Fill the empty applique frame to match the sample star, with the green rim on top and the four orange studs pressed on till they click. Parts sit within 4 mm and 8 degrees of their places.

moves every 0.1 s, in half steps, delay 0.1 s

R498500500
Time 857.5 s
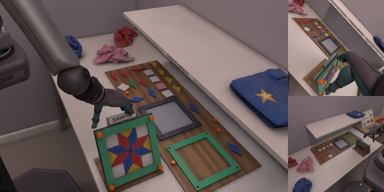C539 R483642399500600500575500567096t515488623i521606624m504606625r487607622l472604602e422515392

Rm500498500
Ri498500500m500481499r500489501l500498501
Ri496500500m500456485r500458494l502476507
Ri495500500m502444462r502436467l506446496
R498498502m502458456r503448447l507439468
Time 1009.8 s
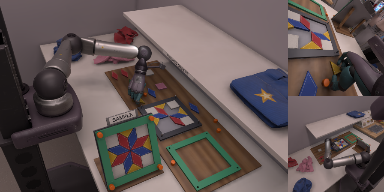C539 R509708497500600500477500403023t517520606i517573608m507543574r490540566l478539559e425651528

hold
Rt500503500i500495500
hold
Rt500499500i500499499
Rt500501499i501497498m500500498r500500498l500500499
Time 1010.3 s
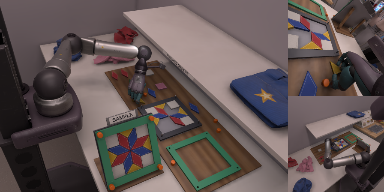C539 R509708496500600500477500403017t517523606i517568608m507543574r490540566l478539559e425651528

Rt500502499m500500497r500500497l501500497
R500498498t500504499i500496499m500500497
R500492498i500496499m500500497r500500497
R499484496m500500497r500500497l500500498
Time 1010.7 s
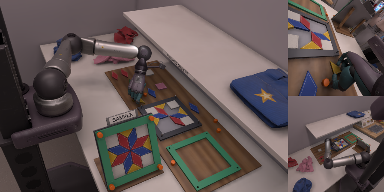C539 R509708497500600500477500403017t517524606i517568608m507543571r490540563l479539557e425651528

R503466493500498500500m500500497l500500498
R510450486500496500500m500500497r500500497l500500498
R527448469500486500500m500500497r500501498l500501498e516478501
R546456450500478500500e528484499
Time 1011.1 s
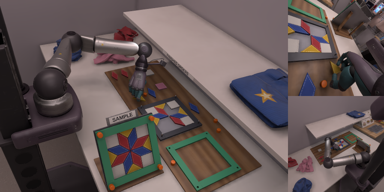C539 R510702495500600500478500402017t517524607i517568608m507543568r491540560l479539554e425648528

R567472428500466498500i501495498m500501498r499501499l500501498e540492499
R583484413500460498500e550494498
R590494404499456496500m500501499r499501499l500501499e560498496
R591498402499456496500e566496493
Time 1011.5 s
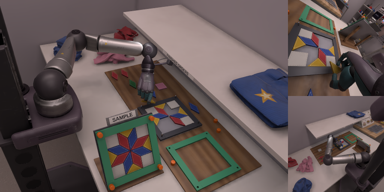C539 R522697484500600500498500400017t517524607i517568608m507544565r490541558l478541552e431646528

R591498400499454496500e571490488
R593500400501454496500e575486486
R591506402501454496500
R588514407501458496500
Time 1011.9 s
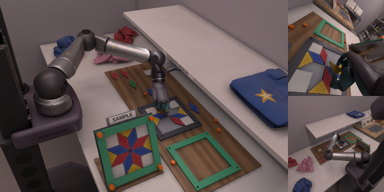C539 R540697465502600501528501404018t517524607i517568608m507545565r490542558l478541552e447643525

R574524421499464496500
R557530438499472496500
R534528462500482498500
R517520481e517506493
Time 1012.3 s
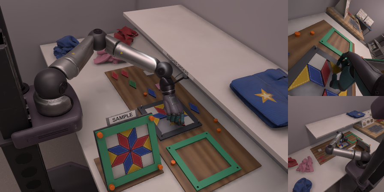C539 R551702454503600501545500410018t517524607i517568608m507545565r490542558l478541552e459640521

R507510493e504510499
hold
hold
hold
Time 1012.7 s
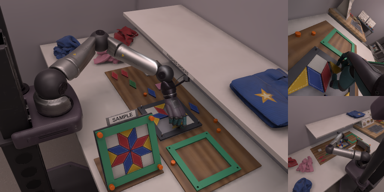C539 R552703453503600501546500411017t517524607i517568608m507545565r490542558l478541552e459641521

hold
hold
R498502498502498498500
R497502496
R497504496
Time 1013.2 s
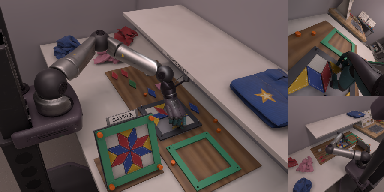C539 R552703453504600502546500411017t517524607i517568608m507545565r490542558l478541552e459641521

R497504496502498500500
R497508496
R499510496
R504510497
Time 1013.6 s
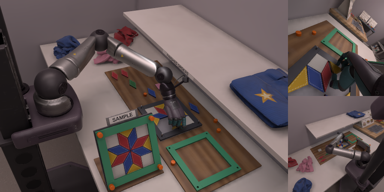C539 R551704453504600503547500412017t517524607i517568608m507545565r490542558l478541552e459640521

R506508499
R506504499500498500500
R506502499t500502499i501496499
Rt500501500i500499500
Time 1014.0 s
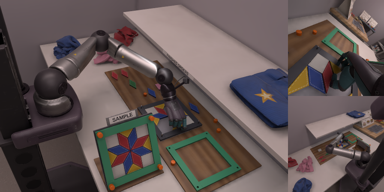C539 R552706453504600503547501412017t517524607i517568608m507545565r490542558l478541552e460641521

Rt500499500i500501500
Rt499496501i499503500
Rt500496500
Rt500498500i500503500m500499504r500499503l500498502
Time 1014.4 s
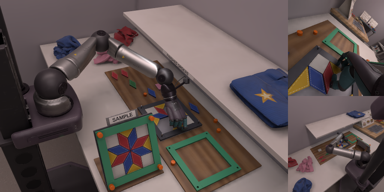C539 R553706453504600503548500412022t517521607i517571608m507545565r490542558l478541552e460641520

R500498498i500502500
R500492498r500500502
R498484500r500500501l501500501
R497468505500498500500m500500503r500500502l501500502
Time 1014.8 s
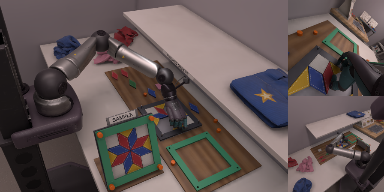C539 R553705453504600503548500412022t517521607i517572608m507544569r490541561l478539554e460640520

R492456515500492500500t499496500i499506500m500500504r500499504l501499502e485478505
R486456541500482500500t499494501m500500504r500500504l501499503e463474512
R480466566500470500500i499505500r500500502l500500502e446470517
R472482590500460500500m500500502r500500502l500500502e430470520
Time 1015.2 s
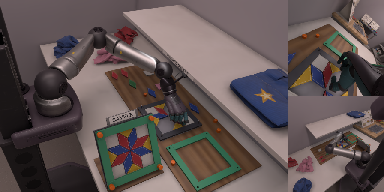C539 R551698459504600503555500417030t516516608i516578608m507544573r490540565l479539557e455636522

R468492604498454502500e418472521
R466498611498452502500l500500502e418472518
R466498615500452500500e419470513
R466498613500452500500e424470508
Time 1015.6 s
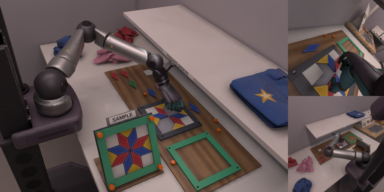C539 R546697476502600503574500432031t516515608i516578608m507543574r490540566l478539559e444632525

R466500613500450500500e430466503
R466500613498450500500e437470500
R466498615500450500500l501500500e443468497
R466498615500452500500e448468494
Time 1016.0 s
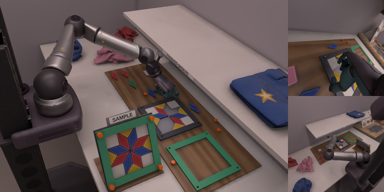C539 R540697498501600502592500460031t516515608i516579608m507543574r490540566l478539560e429626526

R466498615500452500500e454470493
R466500613500450502500e460472492
R466498613498450500500
R466498613500450500500
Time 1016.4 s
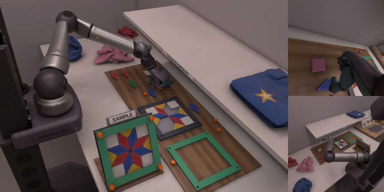C539 R535697515500600502599500485031t516515608i516579608m507543574r490540566l479539560e423622525

R466498615500450500500
R466498613500452500500e487476492
R466498613500452500500e489484494
R466502613500452500500e493492497
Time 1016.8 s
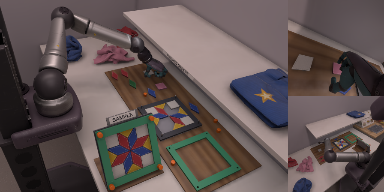C539 R529697535500600501599500514031t516515608i516579608m507543574r490540566l479539560e420617523

R467508609500452500500
R473520594500458500500
R477528573500468500500
R485526545502480500500
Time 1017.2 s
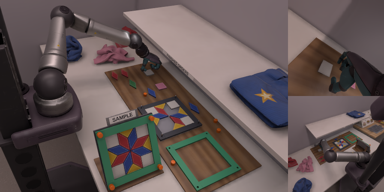C539 R524700555499600500591501542031t516515608i516579608m507543574r490540566l479539560e420615523

R491518522502490500500
R497510507
hold
hold
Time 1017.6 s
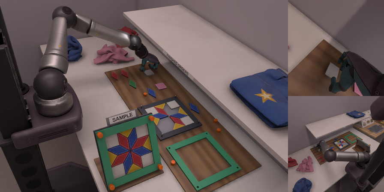C539 R523703558500600500589500546031t516515608i516579608m507543574r490540566l479539560e421616523

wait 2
R499502496
R499506496500500498500
R499514496
R500522498e499520506
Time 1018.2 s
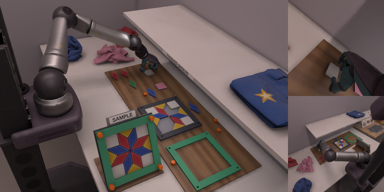C539 R523704558500600500589500546031t516515608i516579608m507543574r490540566l479539560e421616523

R500522498
R500516498
hold
hold
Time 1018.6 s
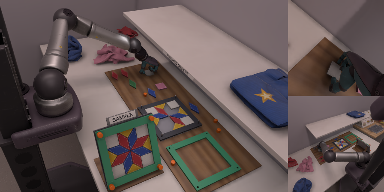C539 R523707558500600500589500546031t516515608i516579608m507543574r490540566l479539560e422619524

hold
Rt500504499i501495500
Rt500505499
hold
Rt500499500i500499499
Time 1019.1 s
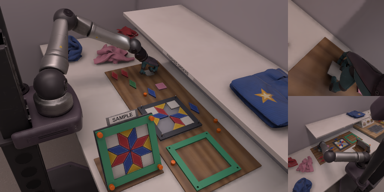C539 R523708558500600500589500546028t516517607i516576608m507543574r490540566l479539560e422619524

R498500498t500502500i500496498m500500498r500500498l500501498
Rm500500497r500500497l501500497
Rt501505499i501495499m500500497
R499494496m500500497r500500497l501500497
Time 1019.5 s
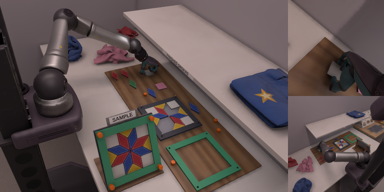C539 R523708558500600500589500546028t516517607i516575607m507544573r490540564l479539558e422619524

R499486496m500500497r500500497
R501466492500502500500t500504499m500500497l500500498
R501448484500506500500m500500497r500500497l500500498
R504444463500514500500
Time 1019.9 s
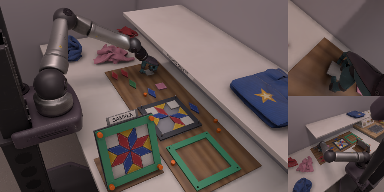C539 R523705557500600500589500545027t517517607i517575608m507544568r490540561l479539555e421616523

R506454440500524500500m500500497r500501498l500501498e477486494
R510470415502534500500e477498498
R514486398502542500500e480508501
R516494388502544500500m500501499r500501499l500501499e488514504
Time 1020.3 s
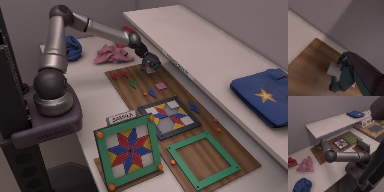C539 R524697547500600501595500532027t517517607i517575608m507544565r490541558l479540553e417614522

R515498384500546500500e491516506
R515498384500546500500e495518507
R513500384500546502500e501522508
R515498384502546500500e505522507
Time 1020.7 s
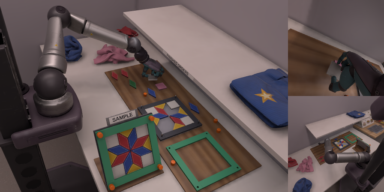C539 R527697530500600501600500508028t517517607i517575608m507545565r490541558l478541552e416616523

R515498382502548500500e511526508
R515498382500548500500e516526510
R515498384500548500500e522528511
R513500384500546500500e530528509
